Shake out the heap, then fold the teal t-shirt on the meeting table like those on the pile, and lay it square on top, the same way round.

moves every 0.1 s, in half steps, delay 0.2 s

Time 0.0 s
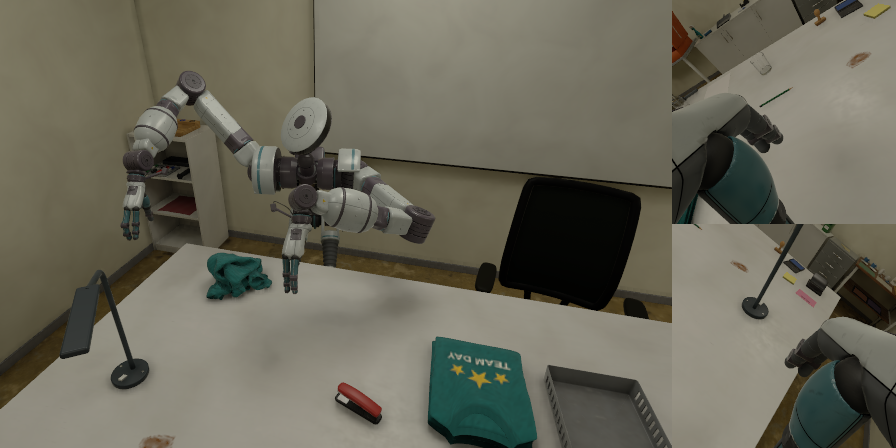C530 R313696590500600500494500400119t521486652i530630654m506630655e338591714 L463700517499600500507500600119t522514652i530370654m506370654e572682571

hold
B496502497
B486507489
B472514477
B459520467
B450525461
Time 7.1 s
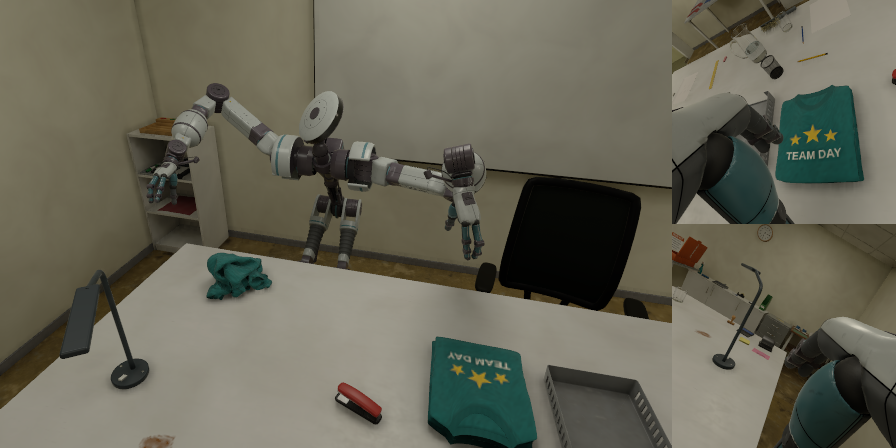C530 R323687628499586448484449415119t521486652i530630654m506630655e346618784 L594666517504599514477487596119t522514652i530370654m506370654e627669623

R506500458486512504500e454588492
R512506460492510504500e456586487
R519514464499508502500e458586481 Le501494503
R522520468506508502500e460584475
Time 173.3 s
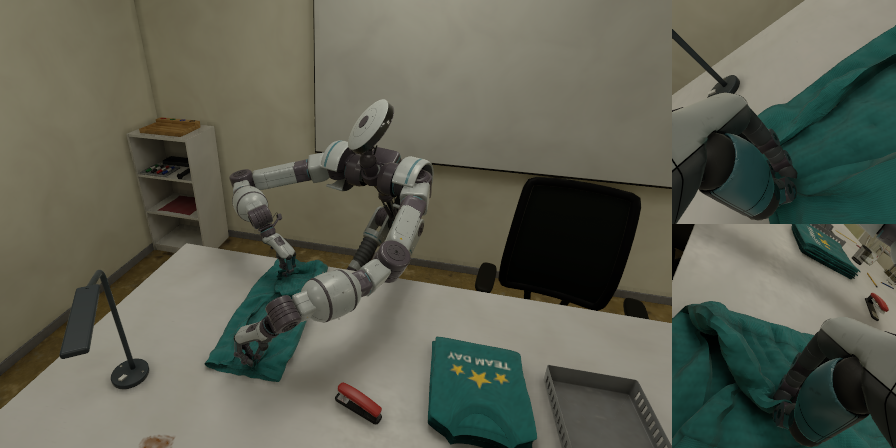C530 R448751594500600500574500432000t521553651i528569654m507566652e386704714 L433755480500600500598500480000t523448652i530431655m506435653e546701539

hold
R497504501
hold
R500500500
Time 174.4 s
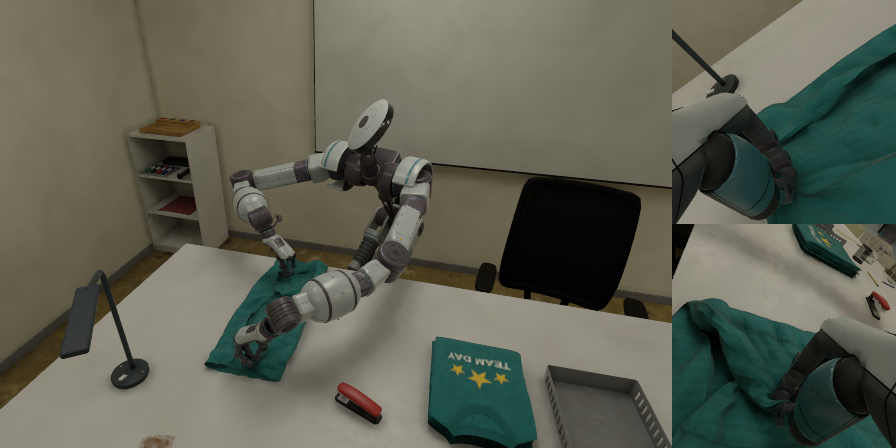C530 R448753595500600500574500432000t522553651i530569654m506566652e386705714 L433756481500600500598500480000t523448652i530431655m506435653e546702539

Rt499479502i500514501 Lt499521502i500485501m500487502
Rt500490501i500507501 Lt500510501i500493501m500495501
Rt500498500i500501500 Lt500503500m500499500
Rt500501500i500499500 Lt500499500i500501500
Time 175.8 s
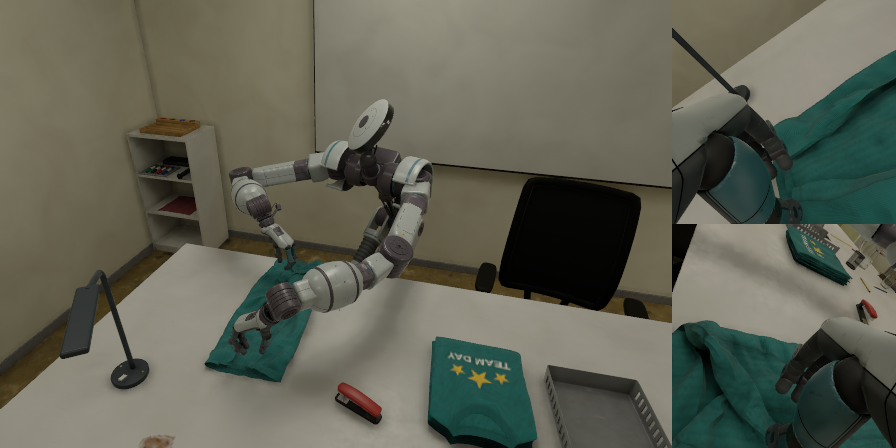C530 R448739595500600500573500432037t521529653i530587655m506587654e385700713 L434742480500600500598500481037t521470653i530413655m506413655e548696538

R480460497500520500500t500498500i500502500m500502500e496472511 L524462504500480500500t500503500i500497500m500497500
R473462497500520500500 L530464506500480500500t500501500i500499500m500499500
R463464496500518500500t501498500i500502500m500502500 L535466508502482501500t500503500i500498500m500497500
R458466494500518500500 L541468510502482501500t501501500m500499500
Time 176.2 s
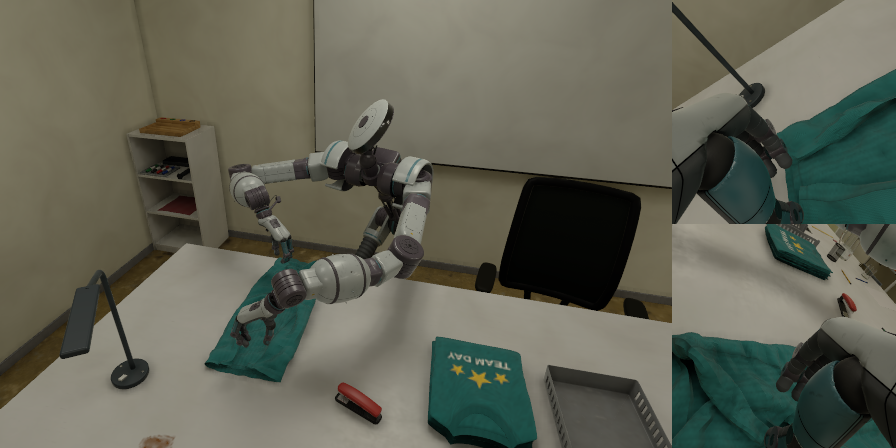C530 R444730594500600500565500424042t521527653i530589655m506590654e385696715 L437734481500600499600500492042t521473653i530411655m506411655e556693535

R452468492500520500500t500498500i500502500m500502500 L547468510500482500500t501503500i500498500m500498500e573490486
R450468493500520500500t500498500 L554470510500482500500t500501500i500499500e577486487
R441470492500518500500t500498500i500502500m500502500 L560470515502482501500t500503500i500498500m500498500e581486488
R438472491500518500500t500498500 L564474516502480501500t500501500i500499500m500499500
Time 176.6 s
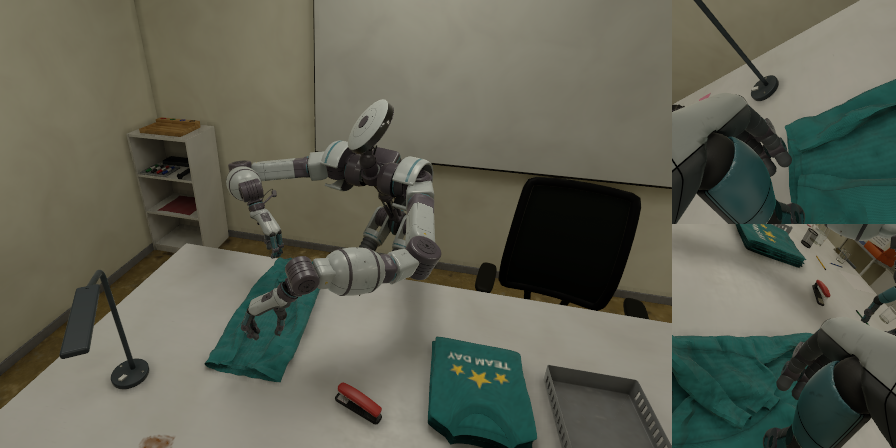C530 R435723593500600500554500416046t521525653i530592655m506592654e384692718 L446727483500600499600500506046t522475653i530409655m506409655e570692531

R431474486499518502500t500498500 L571478516500480500500t500503500i500498500m500498500
R427478485499518502500t500498500i500501500m500501500 L574480518500482500500t500501500m500499500
R420482487500520500500t500498500i500502500m500502500 L580482520503482499500t500502500i500498500m500498500
R415484487500520500500 L586486522503482499500m500499500
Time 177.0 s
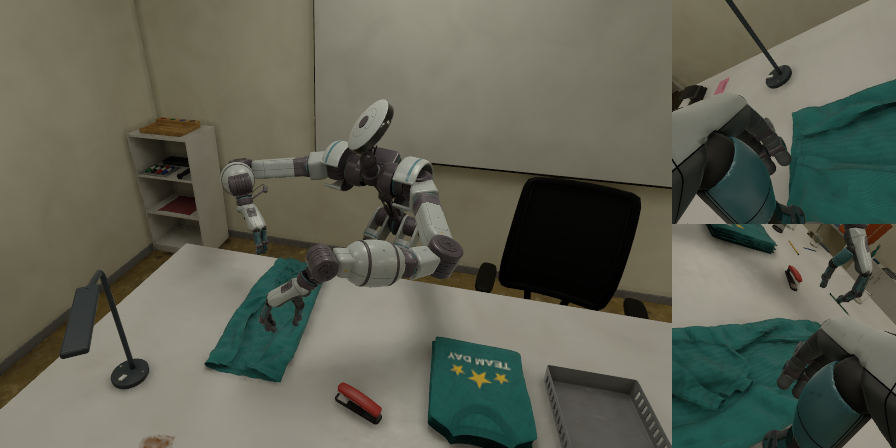C530 R422717590500600500542500409050t521523653i530593655m506593655e384690720 L460722487500600499598500520050t521477653i530407655m506407655e587690530

R410488485499518502500t500498500i500502500m500502500e499490502 L589490523502482501500t500503500i500498500m500498500
R410492483499518502500e499486497 L591492524500482500500t500501500i500499500m500499500
R424494486501516503500e499490497 L578496519501486498500t500502500i500498500m500498500
R444498491501512503500 L558498516503490499500
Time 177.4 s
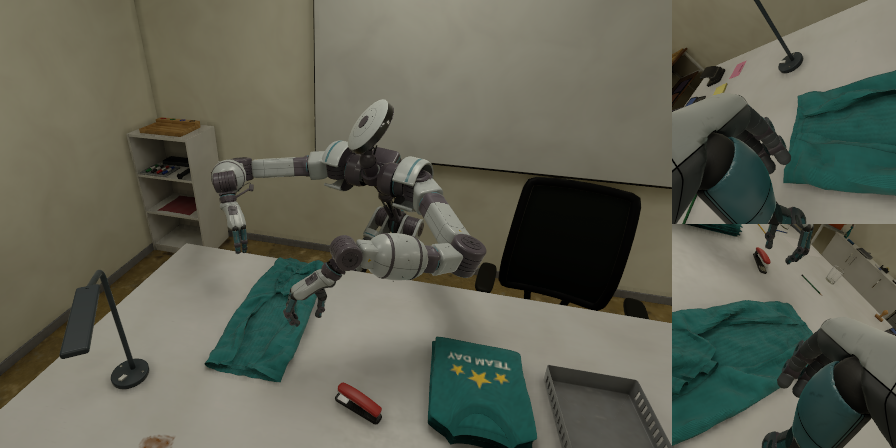C530 R404714587501600500529500404054t521521653i530595655m506596655e384688720 L478719491499600499595501533054t521479653i530405655m506405655e607689531

R468502493 L529500508
hold
R500500500
L500500500
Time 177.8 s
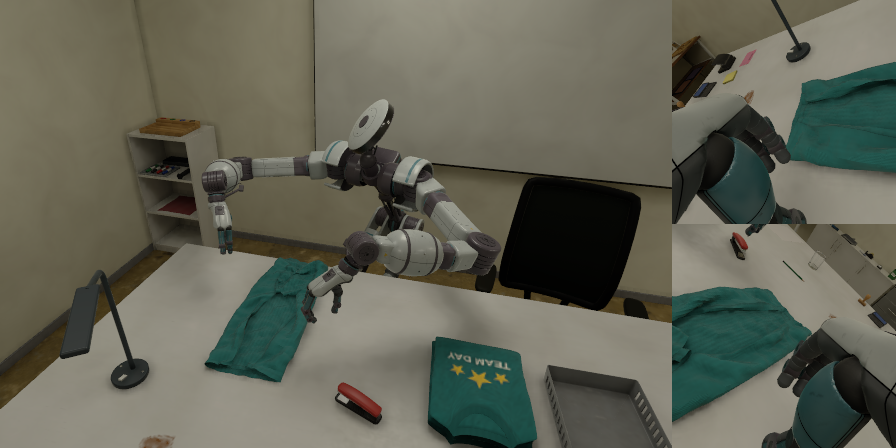C530 R394714585500600500523500403055t521520653i530596655m506596655e384687719 L488718494500600500592500538056t521480653i530404655m506404655e620689534

hold
hold
L501500498
hold
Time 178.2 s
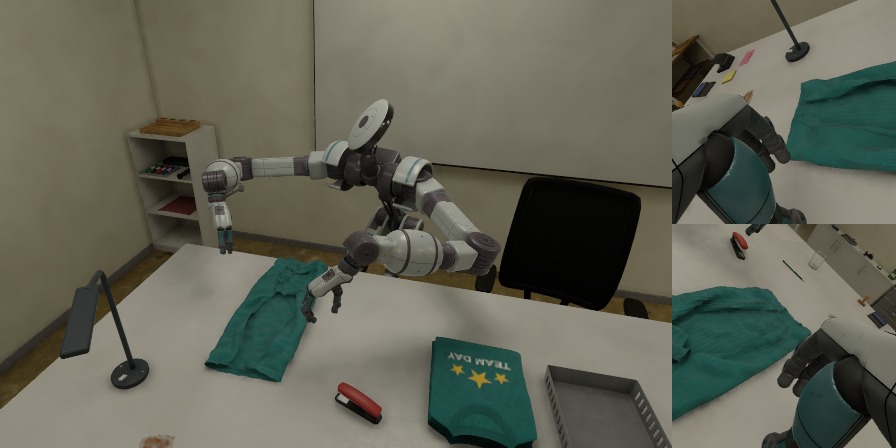C530 R394714585500600500523500403055t521520653i530596655m506596655e384687719 L488718494500600500592500538056t521480653i530404655m506404655e620689534

hold
L502500501
hold
hold
B500499501
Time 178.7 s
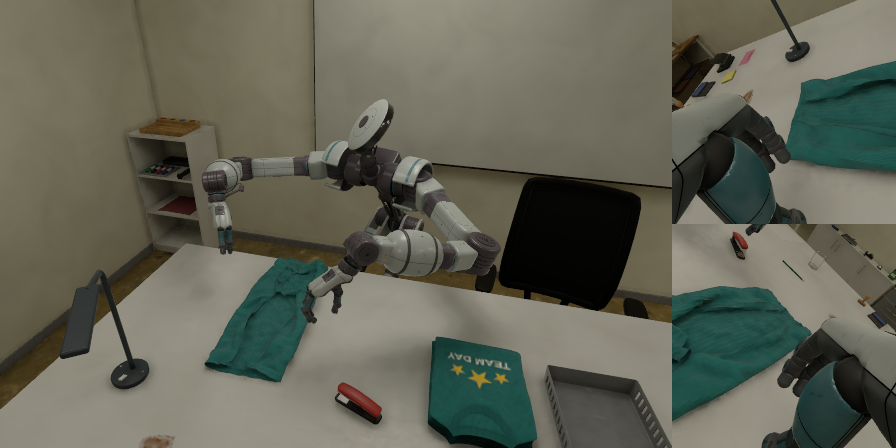C530 R394714585500600500523500403055t521520653i530596655m506596655e384687719 L489718494500600500592500538056t521480653i530404655m506404655e620689534

B501496503
B501492506
B502487509
B503482513
B504478516
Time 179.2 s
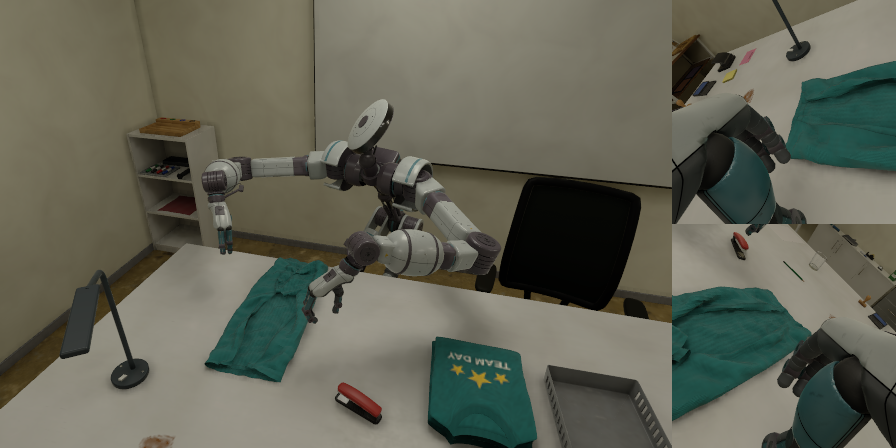C530 R394714585500600500524500403055t521520653i530596655m506596655e382687718 L489718494500600500592500539056t521480653i530404655m506404655e620689535

B504474518
B504471520
B505468523
B506466525
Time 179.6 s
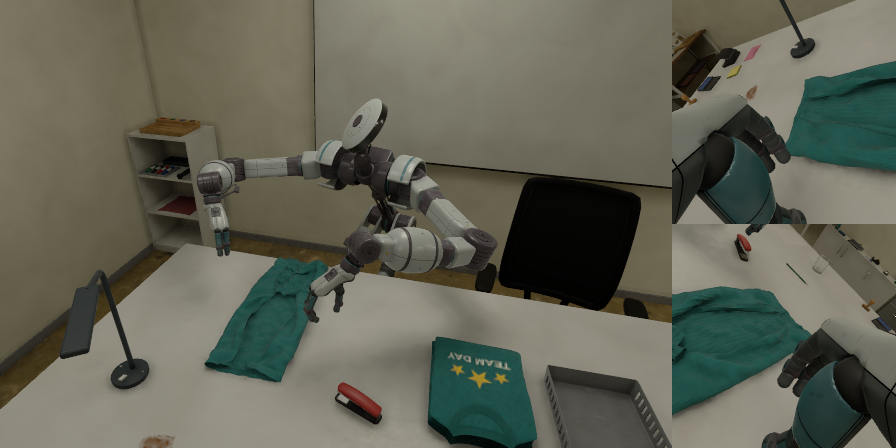C530 R391714581500600500528500404055t521520653i530596655m506596655e374687715 L490718495500600500590500543056t521480653i530404655m506404655e619689541

B506464527
B507462528
B507461529
B507460528
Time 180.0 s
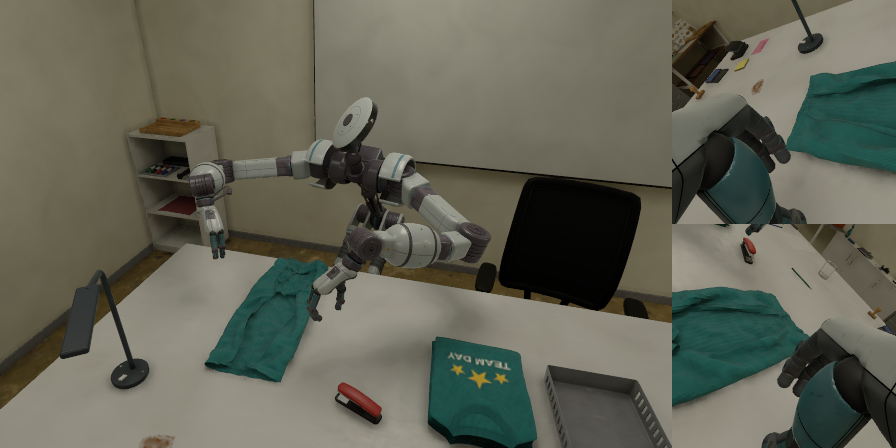C530 R387714576500600500534500406055t521520653i530596655m506596655e361687708 L492718497500600500587500549056t521480653i530404655m506404655e618689552

B506460528
B507461528
B507462528
R501500498 B506464526
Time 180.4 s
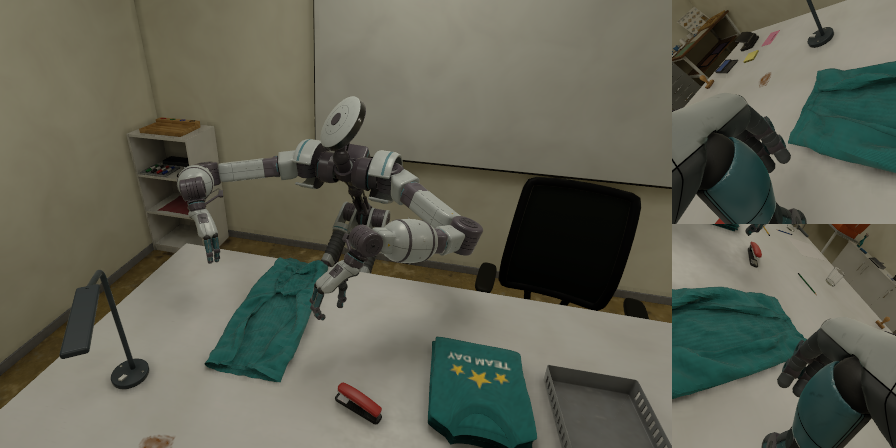C530 R383714569500600500542500409055t521520653i530596655m506596655e345687698 L494718499500600500583500556056t521480653i530404655m506404655e614689565

B505466525
B505469523
B505472520
B504476517
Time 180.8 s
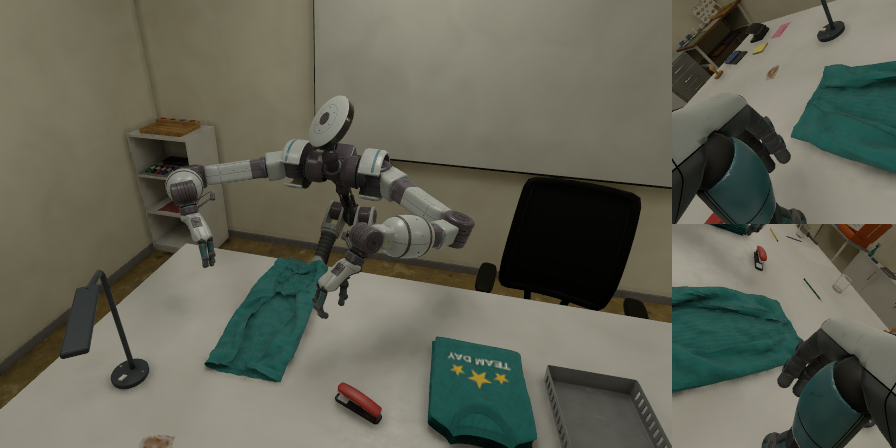C530 R379714563500600500549500413055t521520653i530596655m506596655e332687688 L495719501500600500578500562056t521480653i530404655m506404655e611689576

B503479515
B503483513
B502488509
B501493505
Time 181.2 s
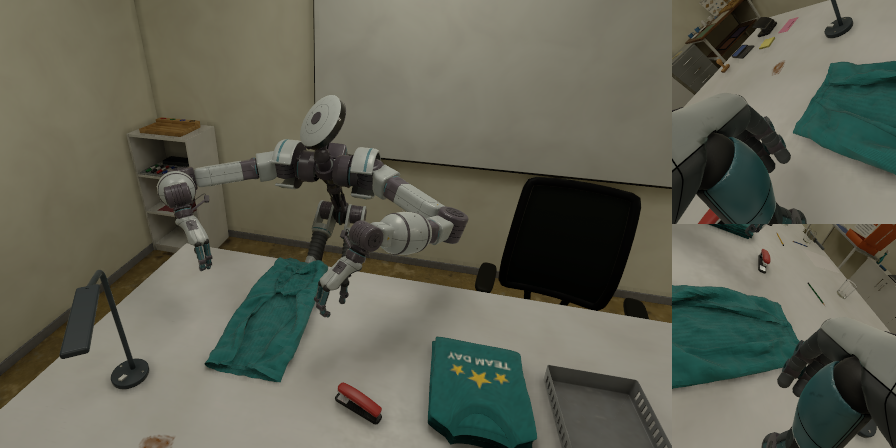C530 R377714558500600500553500415055t521520653i530596655m506596655e324687681 L496719503500600500575500566056t521480653i530404655m506404655e608689583

hold
hold
hold
hold
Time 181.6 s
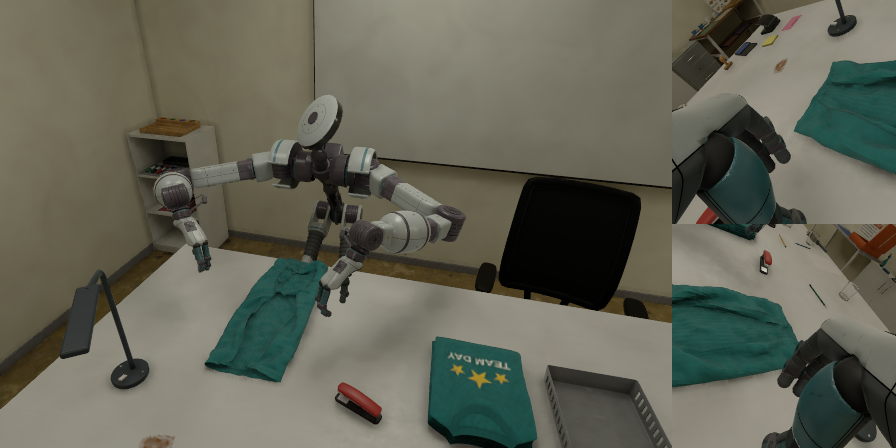C530 R376714556500600500555500416055t521520653i530596655m506596655e321687678 L497718503500600500573500568056t521480653i530404655m506404655e606689586

hold
R505506480500504500500 L486504491500498500500
R513514458500510500500 L471510481500496500500
R523524428500514500500 L451520470500494500500
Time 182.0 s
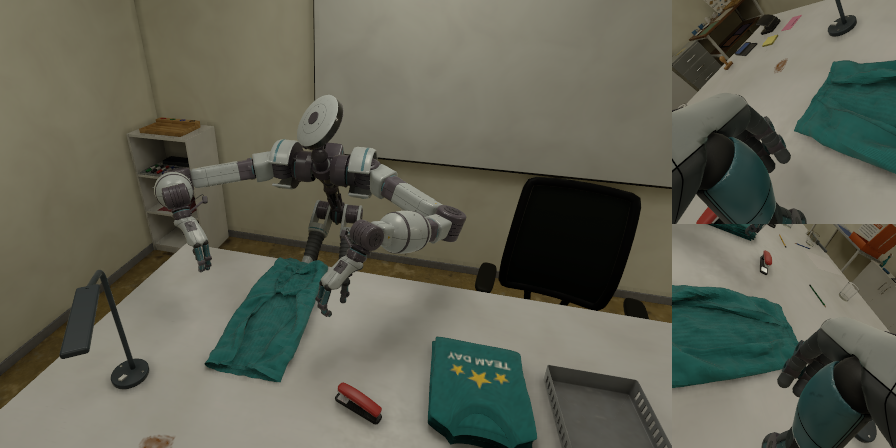C530 R377714556500600500555500416055t521520653i530596655m506596655e321687679 L497718503500600500574500568056t521480653i530404655m506404655e607689586

R528530410500518500500 L437526461500492500500
R531532401500520500500e534506416 L432526457500492500500
R531530401499522502500 L432524459498492499500
R531528401497522501500 L432522459498490499500e431502467
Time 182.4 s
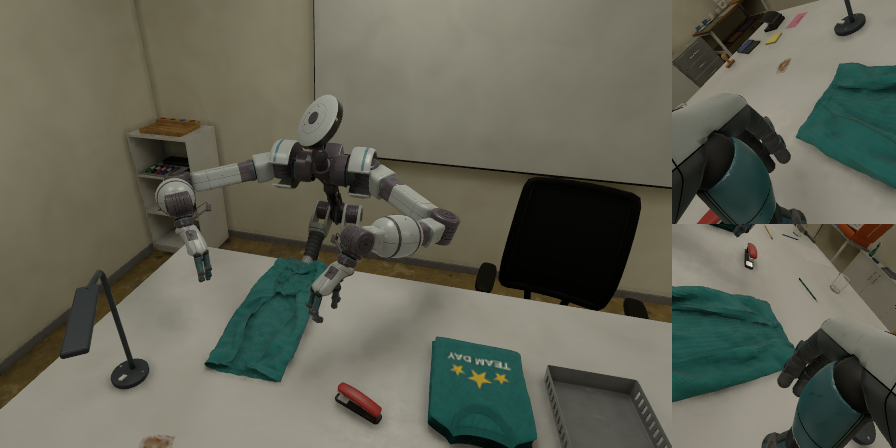C530 R382719541500600501545501411055t521520653i530596655m506596655e327690663 L486722497500600501570500571056t521480653i530404655m506404655e594691578

R533528401497520501500 L432522459498490499500e432502472
R531532401497520501500 L432524459497492501500e431504473
R531534401497522501500 L432528459497492501500e428508475
R531532401497522501500 L432526457498490499500e424504475
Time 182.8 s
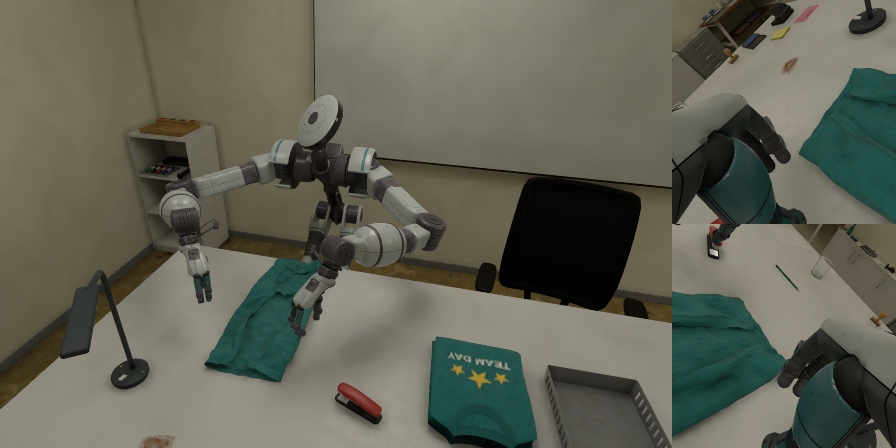C530 R387724523500600501533501406055t521520653i530596655m506596655e334690650 L474726489500600501566499575056t521480653i530404655m506404655e583691573

R531528401497522501500 L432524459498490499500
R531530401497522501500 L432524459497492501500
R530528404497520501500 L434524460497492501500
R526524420497516503500 L446520466498492499500
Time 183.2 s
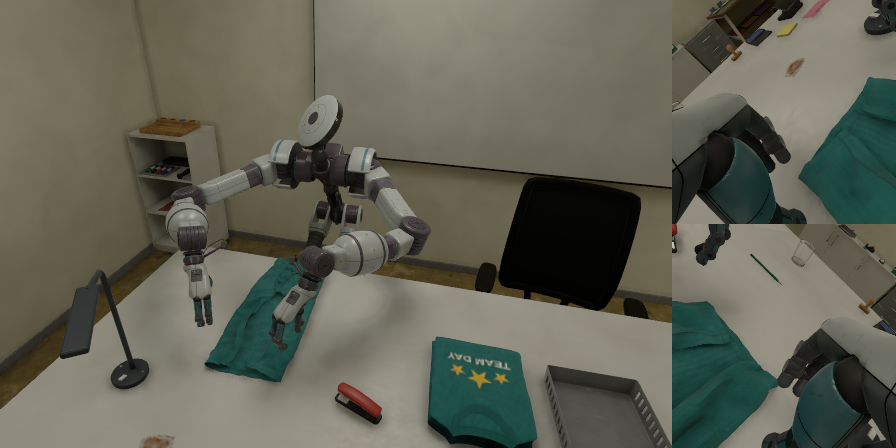C530 R394731503501600502519501402055t521520653i530596655m506596655e347692633 L460732480500600501561499579056t521480653i530404655m506404655e567693568

R518516443497512503500 L460514475498494499500
R509506469 L479506488
R501498490496504501500
hold
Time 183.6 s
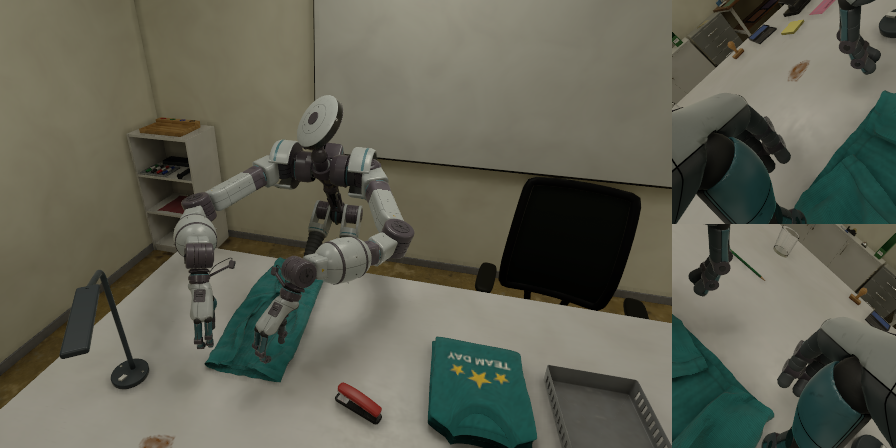C530 R400736486500600502507502400055t521520653i530596655m506596655e361693620 L449736473500600501557499582056t521480653i530404655m506404655e553694565

hold
hold
hold
L501500498
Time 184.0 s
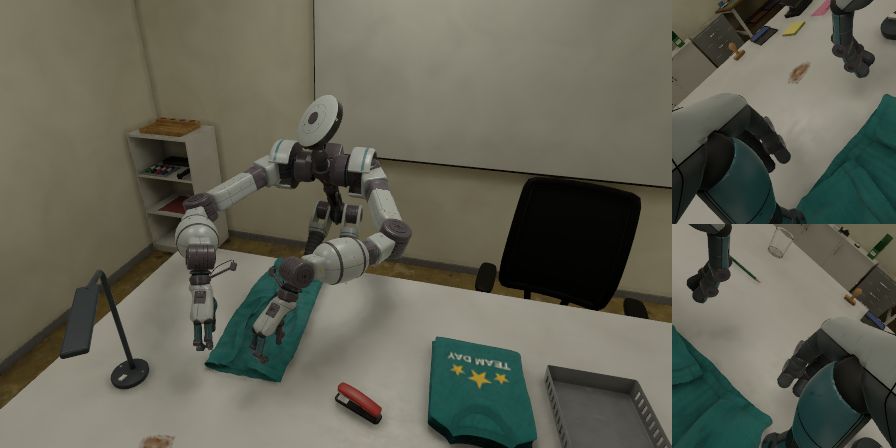C530 R400736485500600500505500400055t521520653i530596655m506596655e361693619 L448736473500600500557500582056t521480653i530404655m506404655e552694565

R498500499 L499500497
hold
R501502498
hold
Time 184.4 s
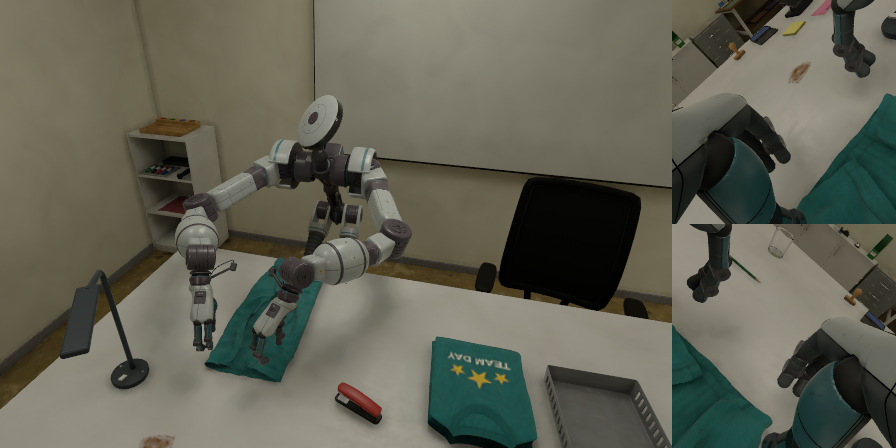C530 R400736485500600500505500400055t521520653i530596655m506596655e361693619 L448736473500600500557500582056t521480653i530404655m506404655e552694565

hold
R501522490502500501500e512498489 L500522494501498498500
R504544478504502499500 L498544487503498497500
R505558474506504500500 L497560484505498498500
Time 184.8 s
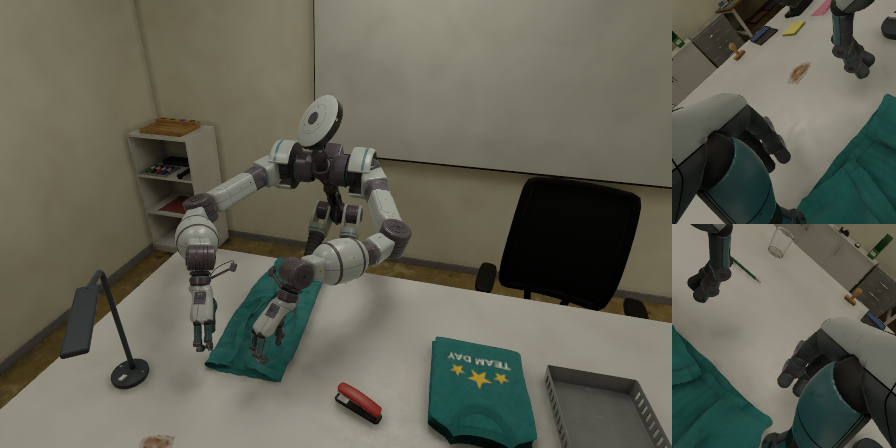C530 R400737485500600500505500400055t521520653i530596655m506596655e362693619 L448736472500600500557500582056t521480653i530404655m506404655e551694565

R504558478506504500500 L499560485505496498500e480516502
R503556486504502501500 L498556493e485512499
R502554494504502501500 L499552497501498498500e489520502
R500556500 L500556500503498499500e490526505
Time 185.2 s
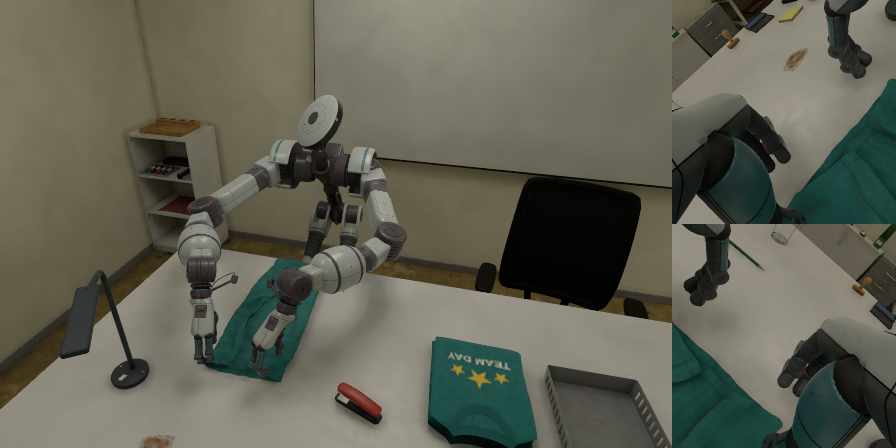C530 R401747480500600504503504400055t521520653i530596655m506596655e368696615 L447747470502600503555496583056t521480653i530404655m506404655e547697565

R501552498 L500554500503500499500
R500536500 L500536500
R500514500500500500500
L500502500
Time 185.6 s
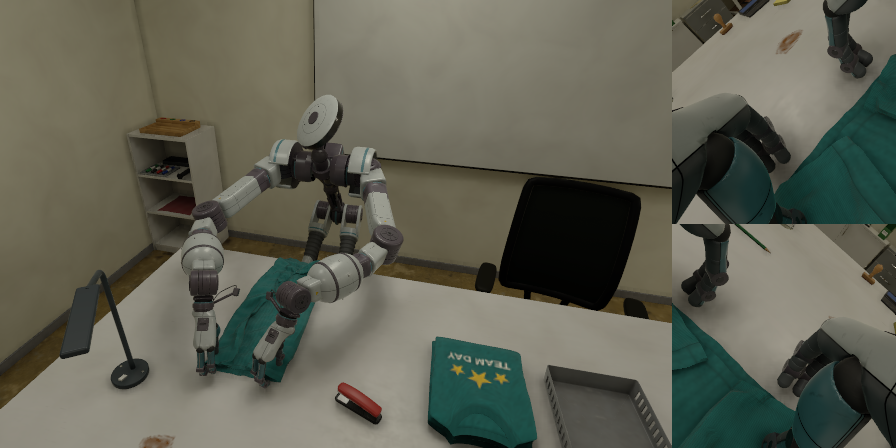C530 R401758480500600506503506400055t521520653i530596655m506596655e371700614 L447758470503600505554494584056t521480653i530404655m506404655e545701566

hold
hold
Rt500501500i500499500m500499500 Lt500499500i500501500m500501500
Lm500502500
